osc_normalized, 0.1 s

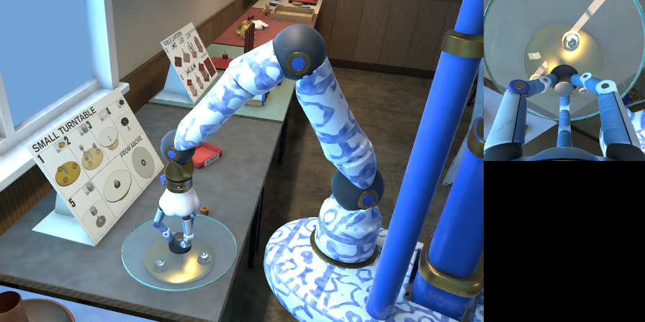R 415 168 76, 0 0 -100, -87 -49 0, 26, tips 0 -22 146, 18 10 147, -18 11 147. Base. Camera -69 815 770, 39 -77 -51, -87 -49 6

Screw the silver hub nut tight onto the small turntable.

[0.000, 0.000, 0.000, 0.000, 0.000, 0.000, 0.71, 0.000, -0.056, 0.024, 0.080, 0.024, 0.035, -0.069, 0.048, 0.035, 0.000, 0.000, 0.000]
